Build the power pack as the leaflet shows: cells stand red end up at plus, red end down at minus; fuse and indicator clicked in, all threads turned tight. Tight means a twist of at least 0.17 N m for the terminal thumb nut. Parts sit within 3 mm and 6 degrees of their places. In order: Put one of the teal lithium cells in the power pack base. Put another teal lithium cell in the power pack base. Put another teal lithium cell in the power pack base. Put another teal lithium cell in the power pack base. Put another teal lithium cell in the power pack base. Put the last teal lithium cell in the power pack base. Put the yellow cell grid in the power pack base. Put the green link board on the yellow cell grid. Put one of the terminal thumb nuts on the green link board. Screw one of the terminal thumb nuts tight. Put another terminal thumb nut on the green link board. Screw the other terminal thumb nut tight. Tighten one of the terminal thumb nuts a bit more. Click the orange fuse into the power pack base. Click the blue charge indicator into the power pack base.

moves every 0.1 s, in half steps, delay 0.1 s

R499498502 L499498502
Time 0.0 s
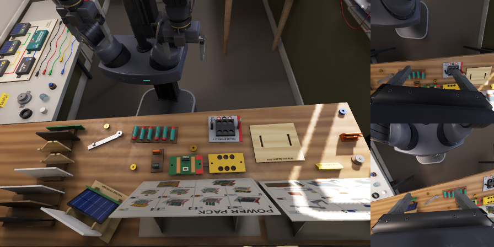C560 R405615404500600500599500483110e355570462 L484632392500600500599500483110e493576469

R499494502 L499494502
R498482503e500482500 L499482502e500482500
R498466503e499464502 L498466503e500464500
R499454502e500456500 L498452503e500456500
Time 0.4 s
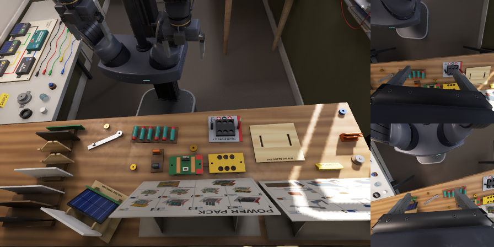C560 R405612404500600500599500483110e355569462 L484629391500600500599500483110e493574469

R500446503e501458498 L499446502e500458500
R500450503e501458498 L499450502e500458500
R499458502e500458500 L499458502e500458500
R498460503e499458502 L499460502e500460500
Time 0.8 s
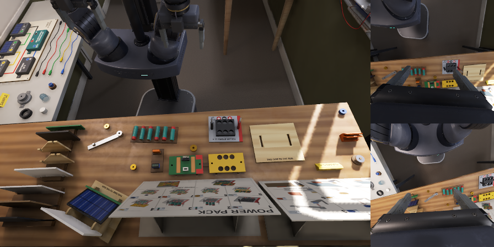C560 R405601404500600500599500483110e355559462 L484618392500600500599500483110e493565469

R498462503e499460502 L499460502e500460500
R499472502e499460502 L498470503e499460502
Re499476502
hold
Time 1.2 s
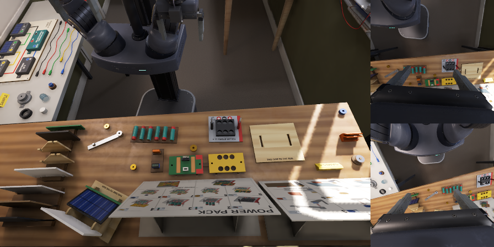C560 R405594404500600500599500483110e355550462 L484612392500600500599500483110e493556469

hold
hold
hold
L495496489
L490496476
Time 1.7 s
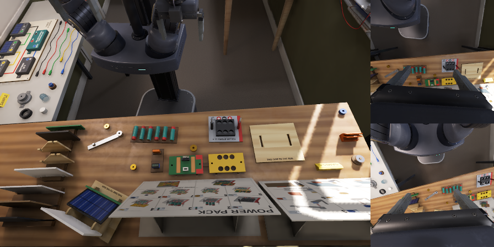C560 R405594404500600500599500483110e355550462 L484612392500600500599500483110e493555469

L480496452
L473494431
L465494411
L464492403
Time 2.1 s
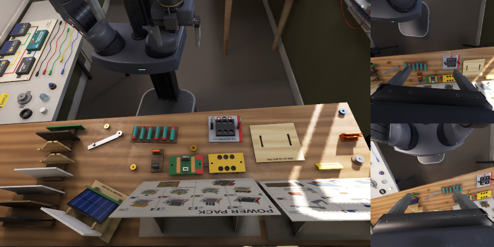C560 R405594404500600500599500483110e355550462 L480611381500600500599500483110e493554458

R498498503 L465492408
L470494422
L478496445
L488496469
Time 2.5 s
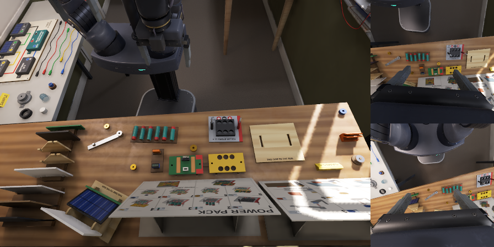C560 R405594403500600500599500483110e355550462 L473610361500600501599500483110e489555437

L494496488
hold
hold
hold
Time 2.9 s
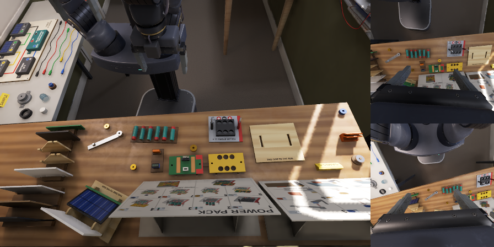C560 R405594404500600500599500483110e355550462 L471609356500600500599500483110e488556433

hold
L499498504
L498496506
hold
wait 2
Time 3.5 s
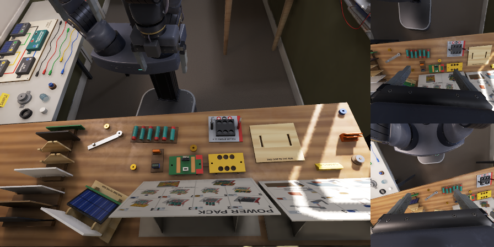C560 R405594404500600500599500483110e355550462 L471609357500600500599500483110e488556433

B501503501
B504510504
B509521508
B514532512
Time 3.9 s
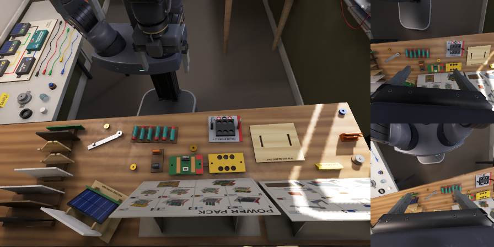C560 R407594402500600500599500484110e357550461 L474609356500600500599500484110e490556432

B517541515
B520549518
B522555521
B523558522
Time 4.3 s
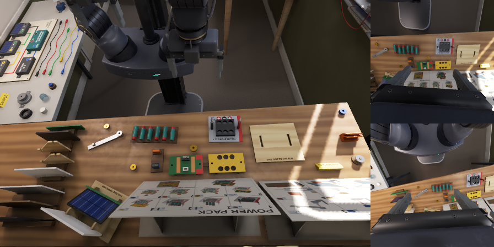C560 R426594392500600500599500488110e373550448 L494609349500600500599500488110e508556426

B523558522
B523557522
B523555521
B520549518
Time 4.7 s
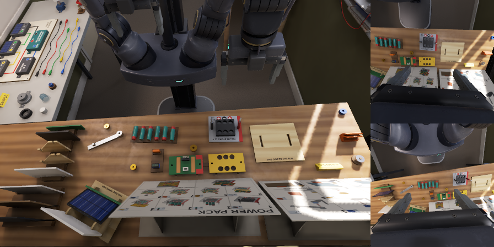C560 R460594377500600500600500495110e399550431 L532609339500600500600500495110e535555418

B517541516
B514533513
B510522509
B505511504
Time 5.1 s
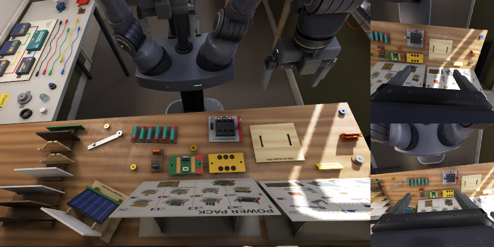C560 R480594370500600500600500500110e419550420 L554609335500600500600500500110e555555413

hold
hold
hold
hold
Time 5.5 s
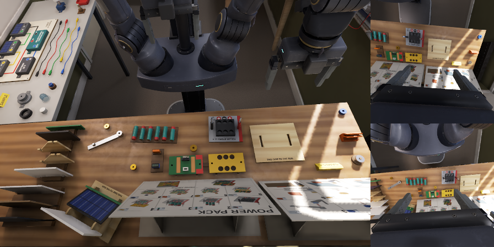C560 R481594369500600500600500500110e422550418 L554609335500600500600500500110e558555413

hold
hold
hold
R496512499500500500460
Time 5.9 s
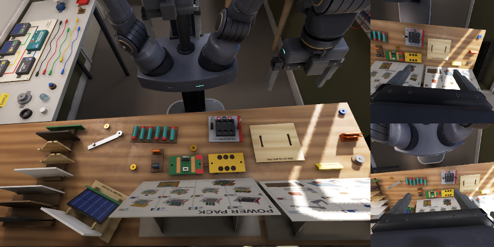C560 R481594369500600500600500500110e422550418 L555609334500600500600500500110e558556412

R492530494500500500460
R487554488500502500460
R482576484500502500460
R477596481500502500460
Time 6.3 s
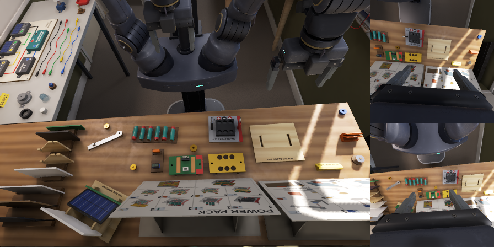C560 R480603367500600500600500500078e421550418 L555609334500600500600500500110e558556412

R475610477498502499460
R474612474498502499462
R473612476500502500500
R473614476500504500500
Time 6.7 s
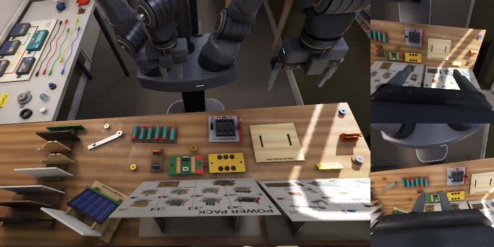C560 R475624362500600500600500498034e420550416 L555609334500600500600500500110e558556412

R474614474
R474612474498502499500
R474612474498502499500
R473614476498502499500
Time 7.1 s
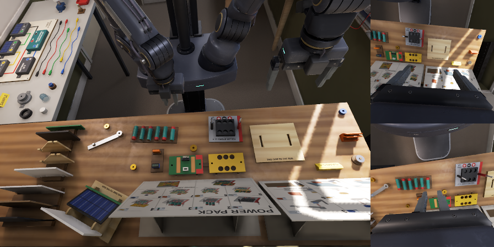C560 R469654355500600501600500496025e426552407 L555609334500600500600500500110e558555412

R473610476498502499500
R476598478
R480586480500502500500
R488558486
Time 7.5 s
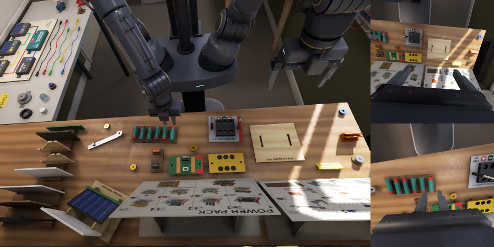C560 R464677349500600500600500495025e433558392 L555609334500600500600500500110e558555413

R490536493
R496516499
R499504502
hold
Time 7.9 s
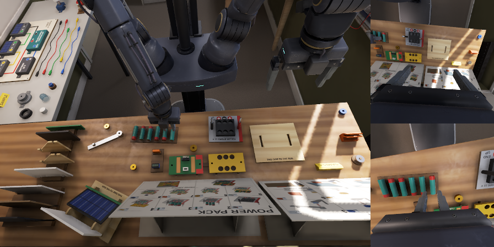C560 R462685348500600500600500494025e436562385 L555609334500600500600500500110e558555413

hold
hold
hold
R498496503
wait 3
